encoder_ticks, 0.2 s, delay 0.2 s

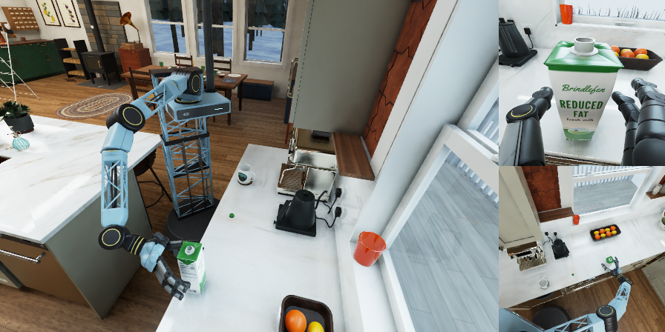R joints 52 91 35 49 40 61 -34, 906 -323 139, 61 72 -34, 76 -65 0, 111, tips 0 -67 182, 30 95 176, 0 68 183, -30 95 176. Torso joints 822. Camera 1398 -421 897, -69 46 -56, 53 85 4
2634,3086,2444,2601,2503,2738,1658,111,0,-67,182,30,95,176,0,68,183,-30,95,176,822

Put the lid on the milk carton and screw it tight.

2634,3087,2444,2601,2503,2738,1657,152,0,-93,176,30,125,157,0,90,178,-30,125,157,822
